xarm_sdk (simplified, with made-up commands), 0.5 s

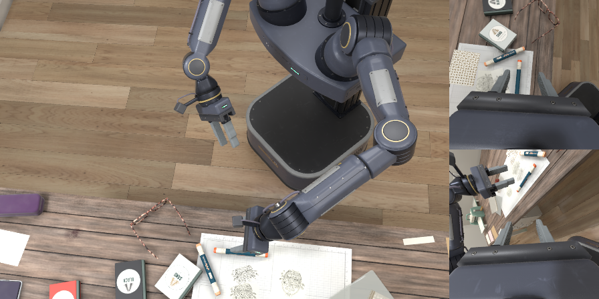R 524 177 213, 14 71 -69, 20 -70 -69, 51. L 658 376 127, 42 -40 -82, -69 -72 0, 60. Camera 798 672 1342, -20 -39 -90, -79 61 -8
right.set_servo_cartesian([524.4, 177.1, 212.9, -135.1, -13.8, 2.1])
right.set_gripper_position(390)
left.set_servo_cartesian([658.5, 375.8, 126.5, -179.9, -35.0, -43.6])
left.set_gripper_position(460)

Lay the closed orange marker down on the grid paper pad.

finish()
